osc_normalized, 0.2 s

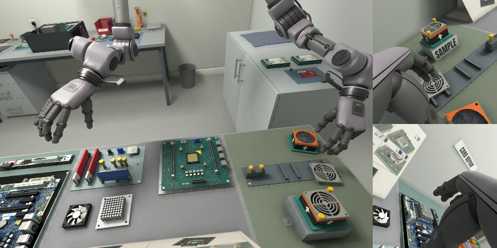R 608 -248 203, 37 -29 -88, 87 -21 43, 96, tips 15 -12 123, 26 105 124, 5 106 125, -16 106 122, -40 102 103. L 513 475 83, -1 -27 -96, -99 13 -3, 77, tips 15 -1 125, 25 -92 126, 5 -95 126, -11 -41 62, -27 -38 56. Base. Camera 960 118 536, -75 -11 -65, -8 99 -7

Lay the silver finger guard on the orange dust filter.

[0.000, 0.000, 0.000, 0.000, 0.000, 0.000, -1.00, 0.000, 0.000, 0.000, 0.000, 0.000, 0.000, 0.000, 0.000, 0.000, 0.000, 0.000, 0.000, 0.000, 0.000, 0.000, 0.215, -0.008, -0.026, 0.194, 0.010, 0.069, -0.63, 0.000, 0.000, 0.000, 0.000, 0.000, 0.000, 0.000, 0.011, 0.000, 0.001, 0.003, 0.007, 0.000, 0.000, 0.000, 0.000, 0.000, 0.000]
